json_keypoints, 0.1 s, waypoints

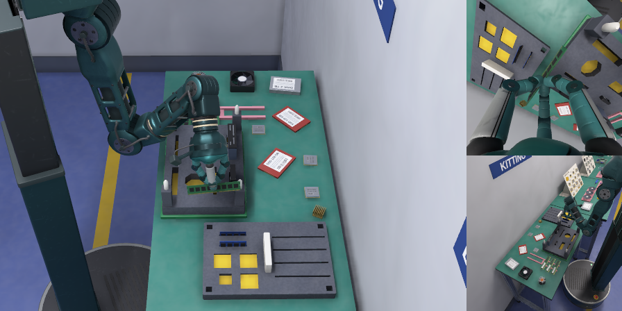R 269 -225 162, 5 -12 -99, 33 94 -10, 0, tips 0 -10 152, 6 4 152, -6 3 152. Base. Camera -128 -1233 1351, 29 64 -71, 92 -40 1
{"arm": {"points": [263.3, -209.9, 280.5, 265.5, -234.2, 162.6, 272.1, -215.5, 160.5], "thumb": [0.0, -10.3, 152.4], "index": [6.3, 3.6, 151.5], "middle": [-5.8, 3.3, 152.1]}, "base": [0.0, 0.0, 0.000]}

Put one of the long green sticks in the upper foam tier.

{"arm": {"points": [295.3, -260.6, 293.1, 296.1, -277.9, 173.9, 303.1, -259.2, 172.9], "thumb": [0.0, -0.8, 147.7], "index": [-4.9, -2.9, 144.6], "middle": [6.4, -3.2, 144.9]}}
